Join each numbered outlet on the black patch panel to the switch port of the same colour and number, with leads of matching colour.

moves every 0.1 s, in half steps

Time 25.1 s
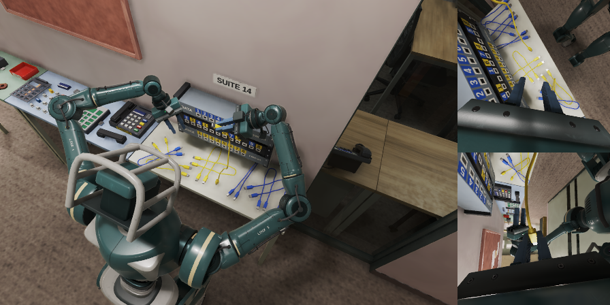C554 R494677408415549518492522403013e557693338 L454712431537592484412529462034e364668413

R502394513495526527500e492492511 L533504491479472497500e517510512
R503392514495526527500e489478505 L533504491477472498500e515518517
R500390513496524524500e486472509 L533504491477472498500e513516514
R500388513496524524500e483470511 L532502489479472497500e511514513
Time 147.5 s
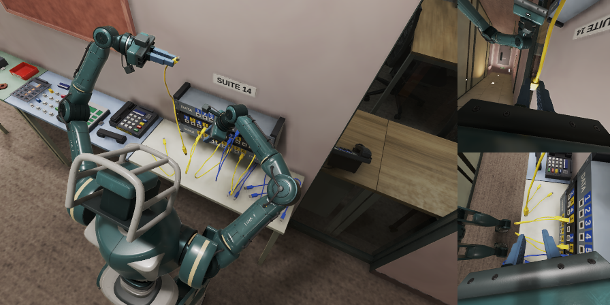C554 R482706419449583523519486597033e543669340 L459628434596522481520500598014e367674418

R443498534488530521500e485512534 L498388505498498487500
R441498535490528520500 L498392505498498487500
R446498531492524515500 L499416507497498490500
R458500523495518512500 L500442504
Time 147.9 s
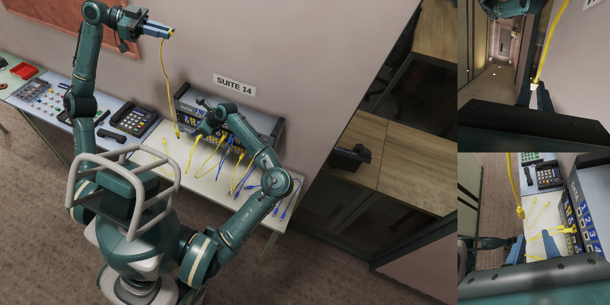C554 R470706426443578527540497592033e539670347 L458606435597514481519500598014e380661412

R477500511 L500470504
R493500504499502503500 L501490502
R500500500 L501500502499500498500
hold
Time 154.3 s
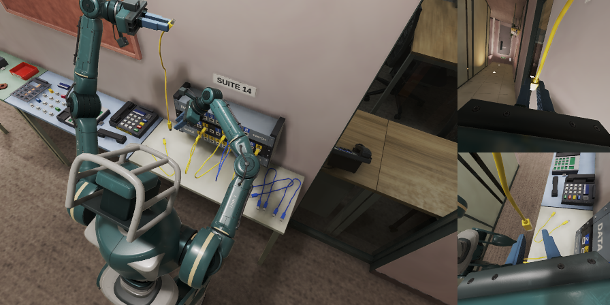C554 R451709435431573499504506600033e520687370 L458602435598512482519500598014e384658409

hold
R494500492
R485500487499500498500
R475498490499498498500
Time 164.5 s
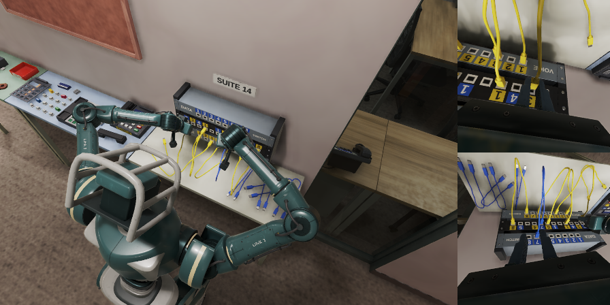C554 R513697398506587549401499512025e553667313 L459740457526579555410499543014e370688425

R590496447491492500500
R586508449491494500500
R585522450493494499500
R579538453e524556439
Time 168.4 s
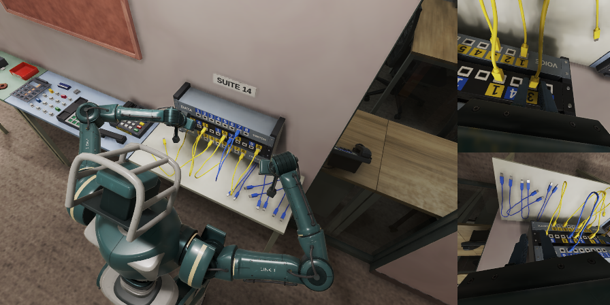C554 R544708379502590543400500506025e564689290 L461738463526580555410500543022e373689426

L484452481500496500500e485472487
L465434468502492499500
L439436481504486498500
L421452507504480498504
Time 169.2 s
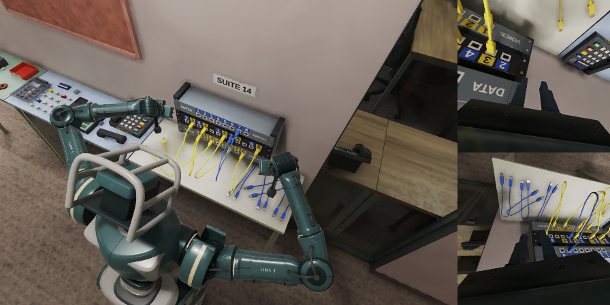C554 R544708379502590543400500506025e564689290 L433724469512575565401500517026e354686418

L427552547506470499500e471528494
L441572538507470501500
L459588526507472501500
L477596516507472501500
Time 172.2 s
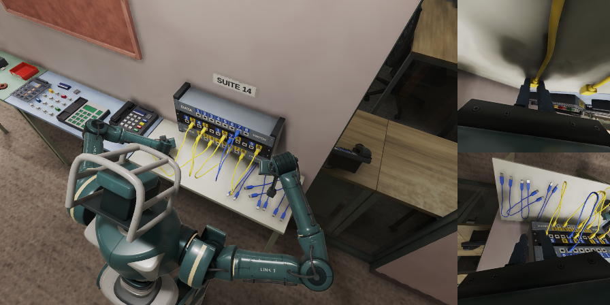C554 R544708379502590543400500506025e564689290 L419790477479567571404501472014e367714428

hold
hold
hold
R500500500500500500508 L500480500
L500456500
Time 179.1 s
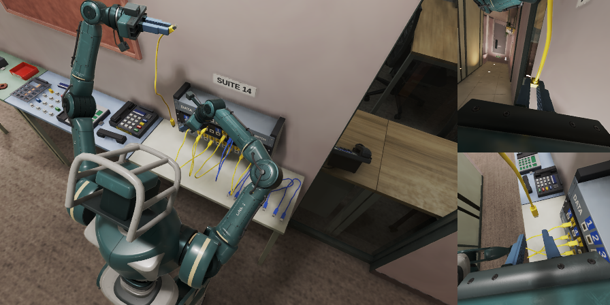C554 R460705431442576528544500590033e532669353 L457607439598512487513500599014e378663413

hold
hold
hold
hold
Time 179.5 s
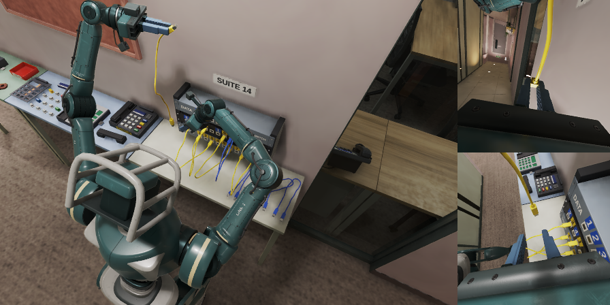C554 R460705431442576528544500590033e532669353 L457607439598512487513500599014e378663413

hold
hold
hold
hold
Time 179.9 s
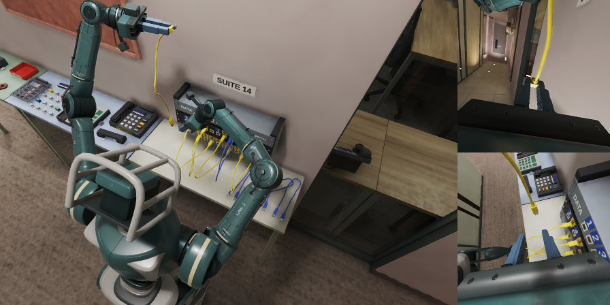C554 R460705431442576528544500590033e532669353 L457607439598512487513500599014e378663413

hold
hold
hold
hold
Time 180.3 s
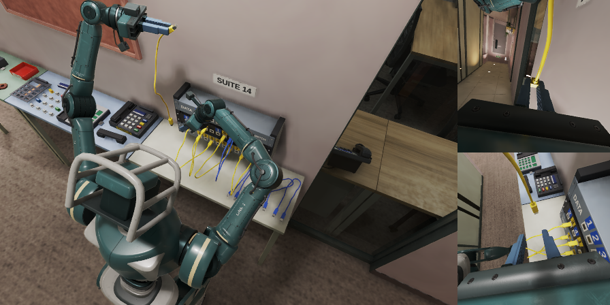C554 R460705431442576528544500590033e532669353 L457607439598512487513500599014e378663413

hold
hold
hold
hold
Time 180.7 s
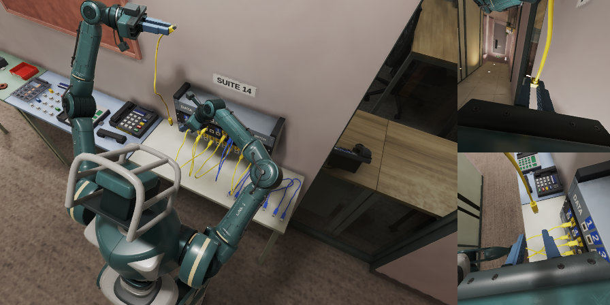C554 R460705431442576528544500590033e532669353 L457607439598512487513500599014e378663413

hold
R490508512500498500500
R479518521502494499500
R465526533506484499500
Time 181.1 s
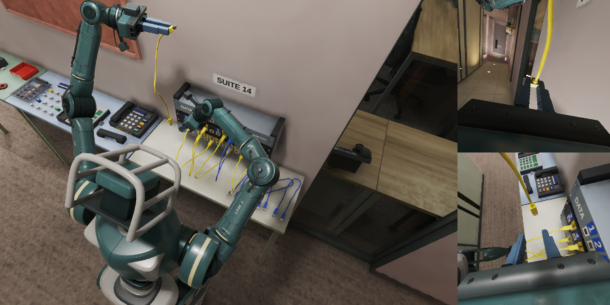C554 R457708434441576527540499591033e530671356 L457607439598512487513500599014e378663413

R458528538508476498500
R459520529506480499500e466540545
R464510518504490500500e475526530
R478502509e485510514
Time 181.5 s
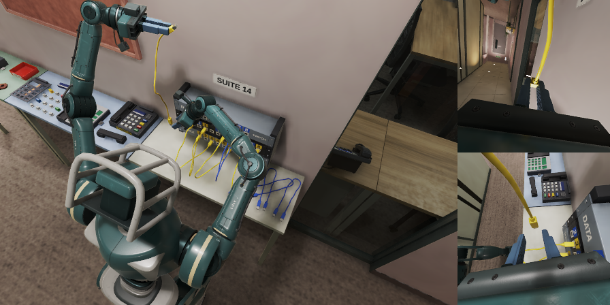C554 R449712440439576523529495596033e523678365 L457607439598512487513500599014e378663413

R493498504502500499500
R498500501
hold
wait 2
R495500504501498502500
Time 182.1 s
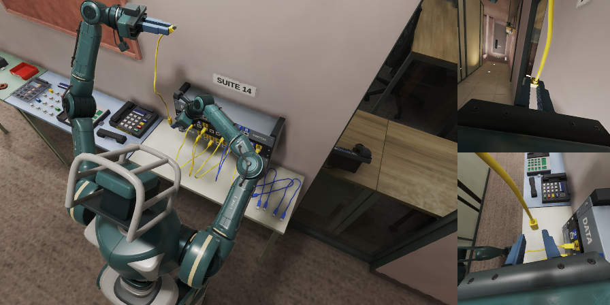C554 R449712440439576523529494595033e522678365 L457607439598512487513500599014e378663413

R490500512501496502500
R479502512501496502500
R474502510501496502500
R477500507
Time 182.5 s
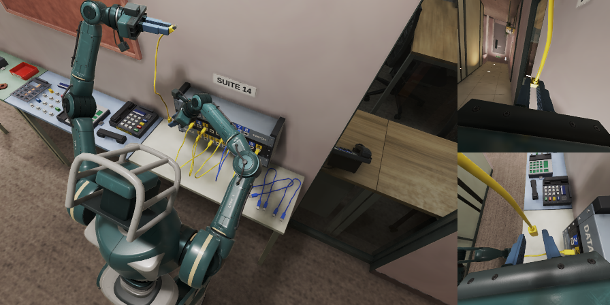C554 R445712442437575522526494596033e519680368 L457607439598512487513500599014e378663413

R487500504
R494500501
R498500501
hold
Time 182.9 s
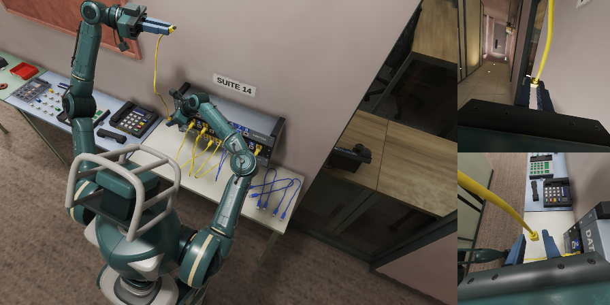C554 R443712443437575522526494596033e517680369 L457607439598512487513500599014e378663413

R500500500502500499466
hold
R500500500500500500500
hold
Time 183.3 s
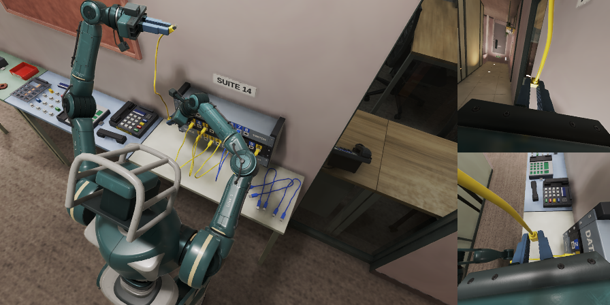C554 R443712443437575522526493596014e517680368 L457607439598512487513500599014e378663413

hold
hold
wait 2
R513510494502498495500 L496520500501500502500
R524520486504494489500 L491544500502498504500
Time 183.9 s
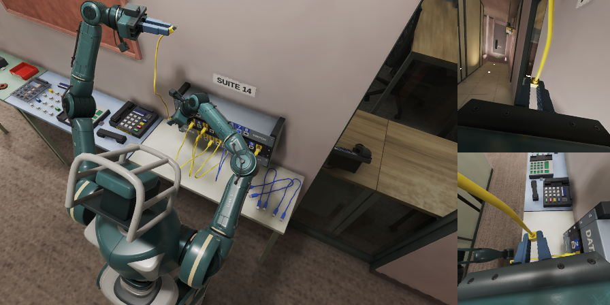C554 R444713442438576522525493596013e518680368 L457609438598512487513500599014e376664413

R535526481507488483500 L484574503500490509500
R539530479510482475500 L481596502500484518500e421546507
R539528479510480471500 L479606502501480524500e422538496
R533526482512480470500 L479604502502476526500e432528489
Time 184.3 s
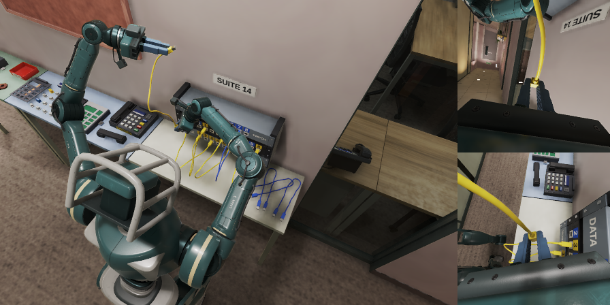C554 R451719438449583521512483598013e522678366 L453627439597523498502500600014e361673415

R531524482513480472500 L480598501500476527500e444520485
R530524483512480470500 L482592500498476528500
R528522484510480471500 L483588502496476529500
R526522485510480471500e497478488 L481586502496474529500
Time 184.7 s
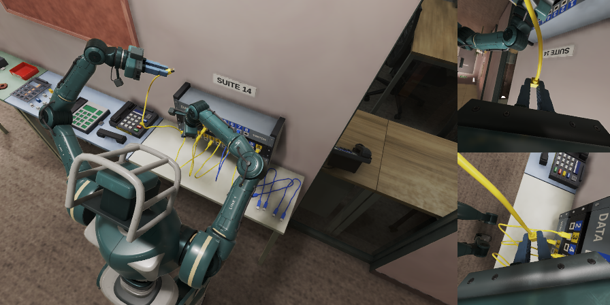C554 R458724435465591522493474596013e523675363 L449648439590542515484500599014e350677412

R527520487513480472500 L483582502493474528500
R526518485513480472500 L485580501493476528500
R527520487512480470500 L483582502491476527500
R525520488510482471500 L483582502490476525500e488498490
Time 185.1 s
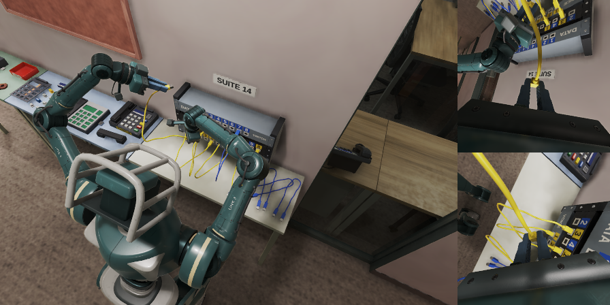C554 R464728432482595527472469591013e522671361 L446665440576559528465500594014e346678410

R523520487511480472500 L483584502490476525500e491496491
R525520488513480472500 L481586502488474526500
R526520490512480470500 L481592502487474524500
R526520490510482471500 L481596502487476524500
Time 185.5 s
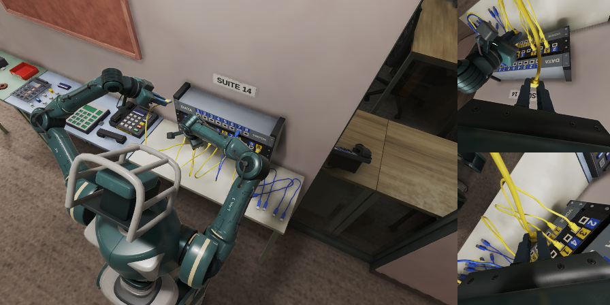C554 R469732429498594534453469583013e522667358 L442684440558574535448500586014e345679409

R524520490511480472500 L479602502486478522500
R525522492513480472500e488480490 L479602502485480519500e495512503
R526522494512480470500e484480490 L483582502489484514500
R526524494512480470500 L487556500493490508500
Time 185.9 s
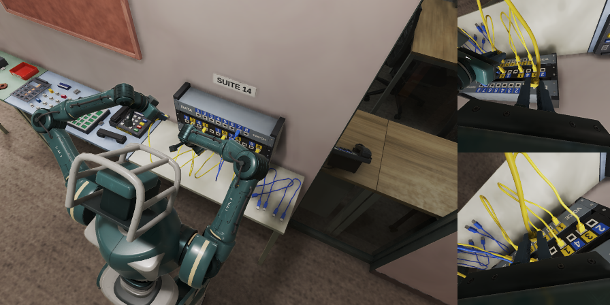C554 R475737427513590543435475572013e519663356 L438704440542584535436500577014e344681410

R527526496511480472500 L493528499497496504500
R527526500511480472500 L498508501
R527528505512482470500
R529532508513482472500
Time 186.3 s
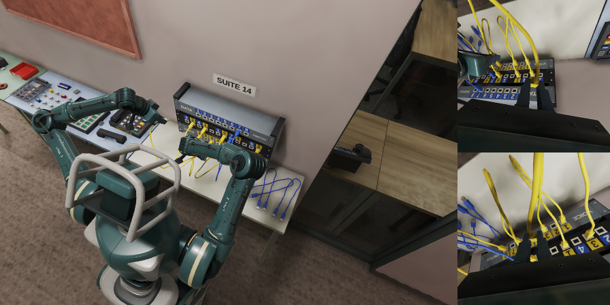C554 R480743428524581553421485559013e516662356 L437708440540585534435500576014e344682410

R528534517511480472500
R528538526511480472500e477510520
R529546541509484478500e492534533
R530550552507490483500e522566540
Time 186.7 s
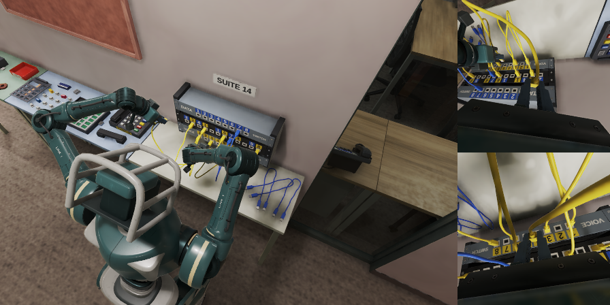C554 R486751433531571563412497547013e513665361 L437708440540585534435500576014e344682410

R528546549505494491500e535572534
R520534537e522550523
R510516520e507522510
Re502508504
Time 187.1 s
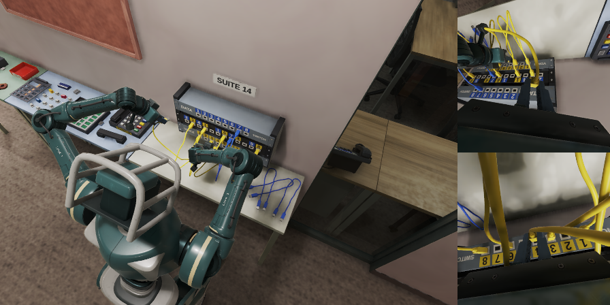C554 R491759442532569565410500545013e518676366 L437708440540585534435500576014e344682411

hold
hold
R500500500
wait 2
R504500507
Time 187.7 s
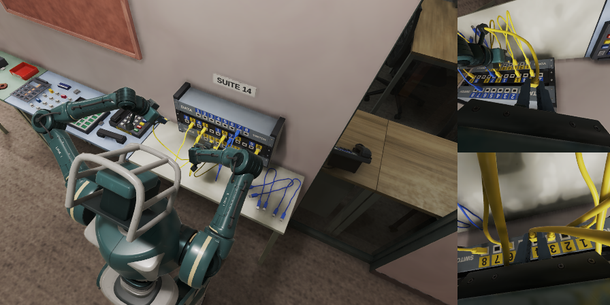C554 R491759442532569565410500545013e518676366 L437708440540585534435500576014e344682410

R507500514e509516505
R508500516e515520504
R506498513e512518503
R505498511e507510501
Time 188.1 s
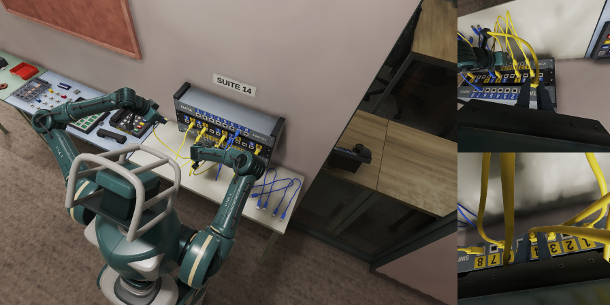C554 R493759445532569565411500545013e520680367 L437708440540585534435500576014e344682410

R505498511e501506502
R505500511e499506503
R505502511
hold
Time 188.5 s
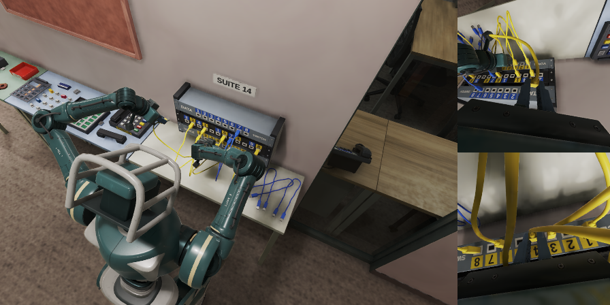C554 R493759446533569565411500545013e521681367 L437708440540585534435500576014e344683410

hold
hold
R504502507
R504504509
R505504511
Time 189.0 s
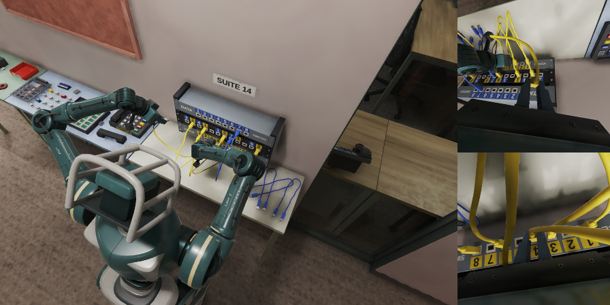C554 R494759447533569565411500545013e521681367 L437708440540585534435500576014e344683410

R506506513
R507508514
R507508514
hold
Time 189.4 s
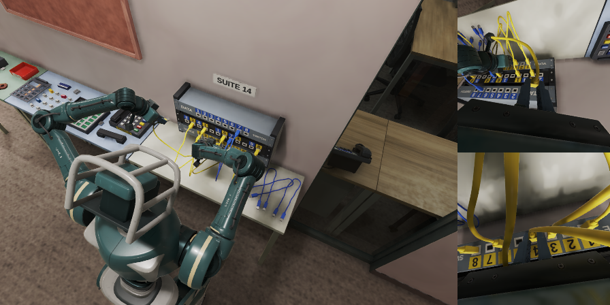C554 R494759447533568565411500545013e521682368 L437708440540585535435500576014e344682410

R507508514500500500500
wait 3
R504504507
R501500502500500500510
R501500502500500500508
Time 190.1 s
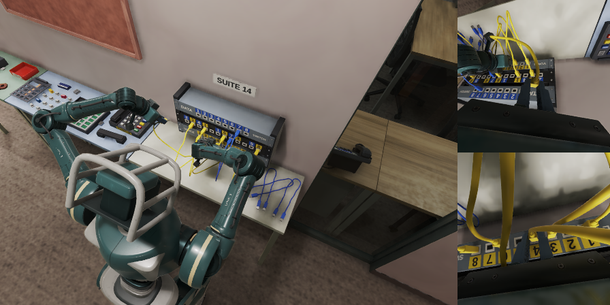C554 R494758448533568565411501545021e521681367 L437708441540585534435500576014e344683411

R500500500
hold
R500500500
R497492495
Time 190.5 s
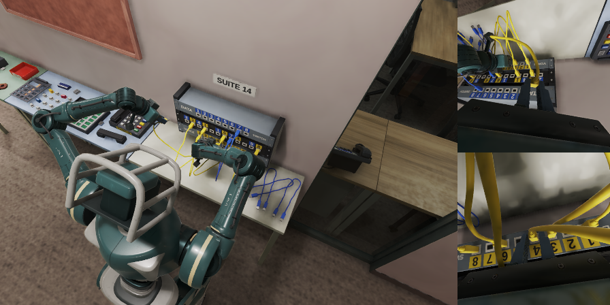C554 R494758447533568565411501545021e521681367 L437708440540585534435500576014e344683411

R492478484
R481456460e501460479
R471436441e500442469
R465426433e500438462
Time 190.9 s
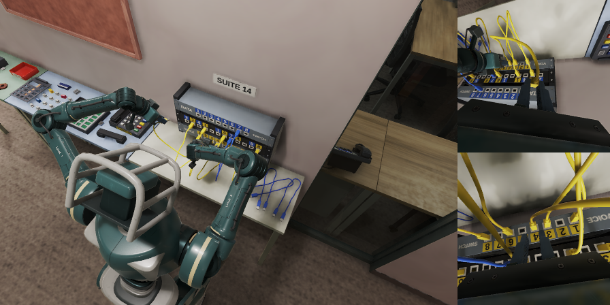C554 R489747438533568565411500545021e521674363 L437708440540585534435500576014e344682411

R464424431500500500504e500442458
R468422433e499444456
R469418437e497446453 L504500498
R474412446498500501500e501450451 L516504492500498500500
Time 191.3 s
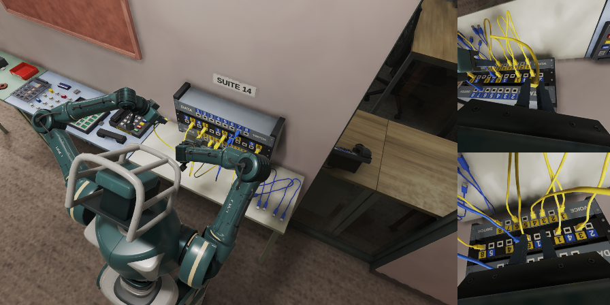C554 R482730424533568566410500545025e521661354 L437708440540585534435500576014e344682411

R480406459496498502500e506458448 L535508485502496499500
R497402470493494504500e524468444 L560514473505490496500
R516406474491488504500 L580518463507484492500
R546426467488486503500 L587520460511480490500
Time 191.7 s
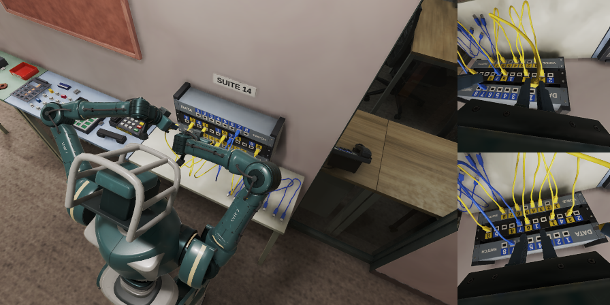C554 R483710417527572564408500539025e526654342 L451711434539582542428499570014e353677414

R572452456487484504500 L588520462512478488500
R585474450485484505500e589530419 L586520462512476488500e599452507
R590488447485482505500e584540417 L586520462513474489500e613450499
R591496445482482504500e577548420 L586520462513474489500e623458491
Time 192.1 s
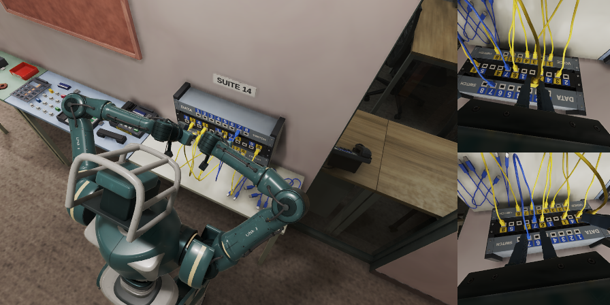C554 R501705406516580558404500526025e544660325 L470715426537574556417500555014e375667415

R590500443482482504500e569556422 L585520465514478491500e627468487
R591504445484482503500e559558425 L586522467512482492500e626480481
R591506445485482501500e547558428 L587524469510484493500e622494476
R591506445485484501500e536556432 L588530475e611508477
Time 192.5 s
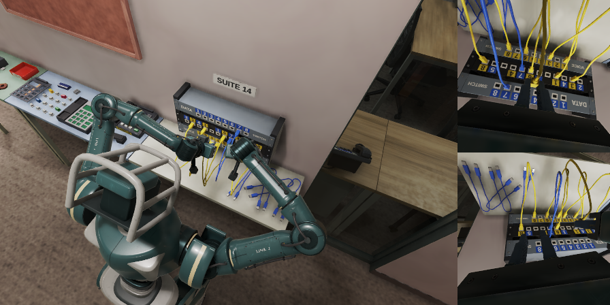C554 R521706393506587549401500513025e557673308 L489720419533567567410500544014e402662411

R593506444485486501500e530554434 L591536485e598520481
R593506444489490501500e522554436 L584544504
R589506445493494499500e516552441 L576550523
R570504457e510542453 L560554546
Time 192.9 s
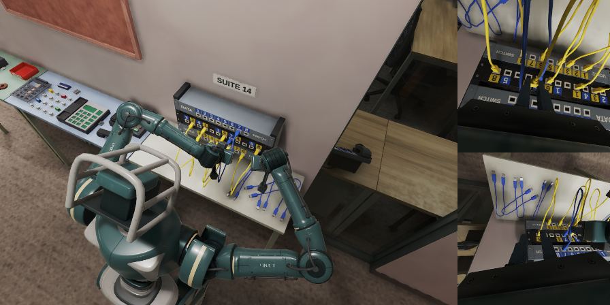C554 R540707381502590544400500506025e563685294 L507730421532567567410500544014e420669409

R548502470e505526469 L546556558
R524500486499500498500 L528546553
L517532540
L509514522
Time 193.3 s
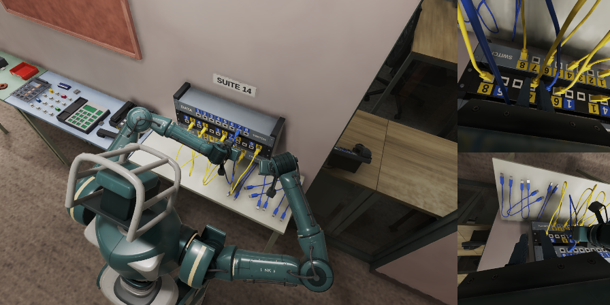C554 R544708378503590543400500506025e563689290 L512739431533567567410500544014e426677411

R498500501500500500500
hold
L500502500
hold
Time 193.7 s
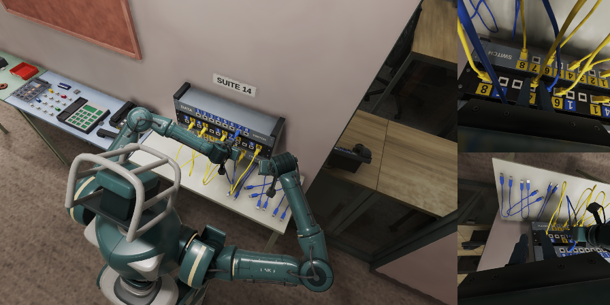C554 R544708378503590543400500506025e563689290 L512739431533567566410500544014e426678411

hold
hold
hold
hold
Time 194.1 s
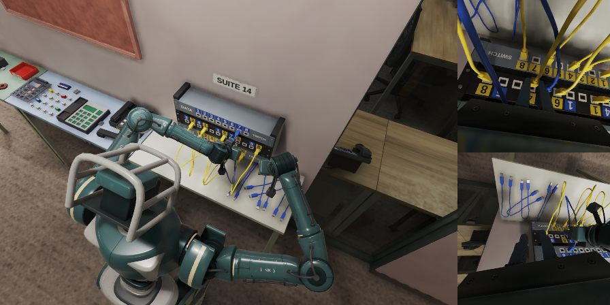C554 R544708379503590543400500506025e563689290 L513739431533567566410500544014e426678411

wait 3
L503498505502498499500
L505496511
L506496513
L505498511
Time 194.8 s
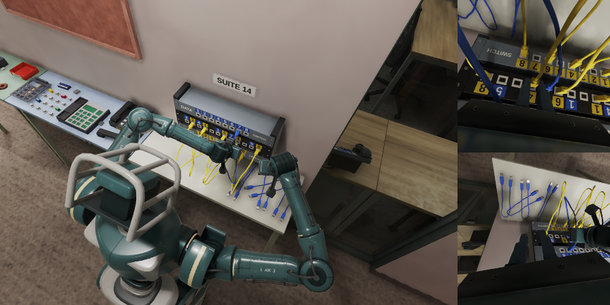C554 R544708379503590543400500506025e563689290 L513739433532567567410500543014e426678411

L505498511
L505500511
L505500511
L505500511
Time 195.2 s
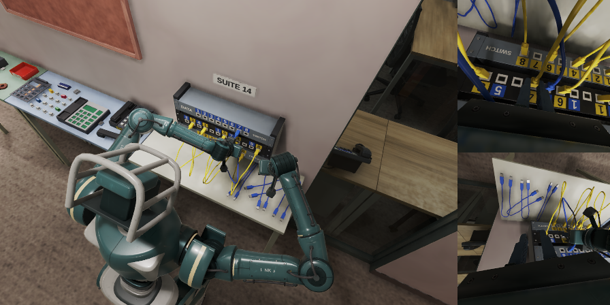C554 R544708378503590543400500506025e563689290 L514739435533567567410500544014e426679412

L504500509
hold
hold
L502502508499500498500
L503502510
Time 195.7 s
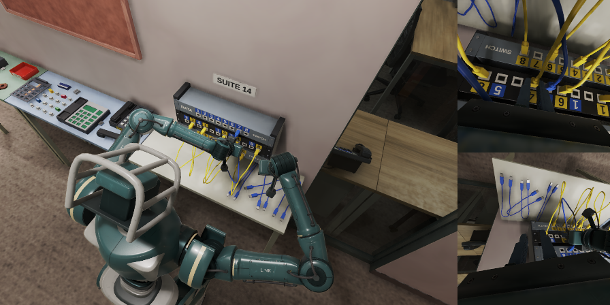C554 R544708378503590543400500506025e563689290 L515739436533567567410500544014e427679412

L504504513
L505506515
L505506515
L505508515
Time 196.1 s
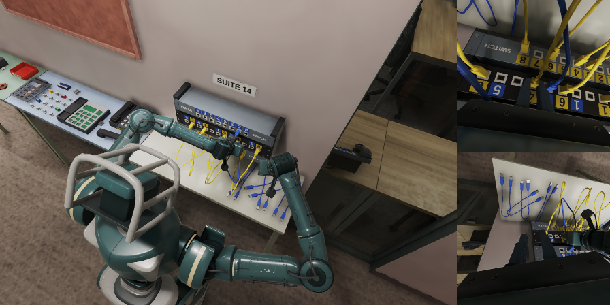C554 R544707378503590543400500506025e563688290 L515739437533566567410500544014e427680412

L505508515
hold
hold
R505522506 L502504508
R508542507500496500500 L499500503500500500510
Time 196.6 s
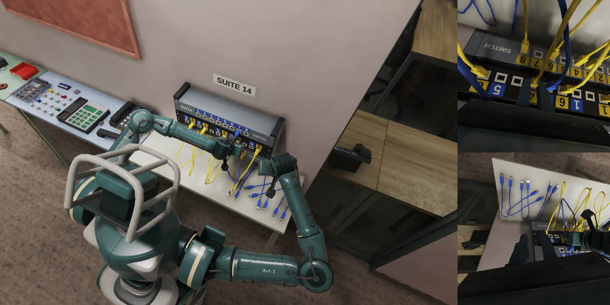C554 R544709378503590543400500506025e563689290 L515739437533566567410500544014e427680412

R509554505500484500500 L498498501500500500508e498492496
R508552503500470500500 L499498498
R508548503500464500500 L498492492
R506540504500462500500 L492482484498500501500
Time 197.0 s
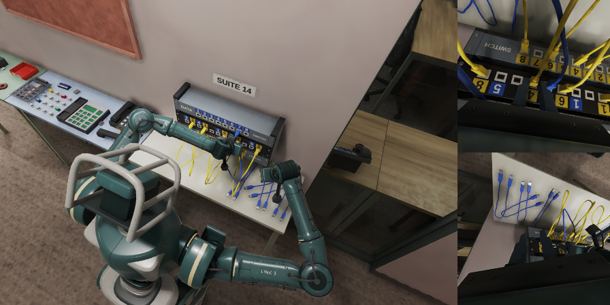C554 R546720380495590543401500487025e565695287 L515738436533566567410500544022e426679411

R504534503502462499500 L481458460496504502500
R503532501502462499500 L470438439493508504500
R504530500500462500500 L463430429490512507500e458448491
R504528503501462502500 L461428430486516509504e455452491
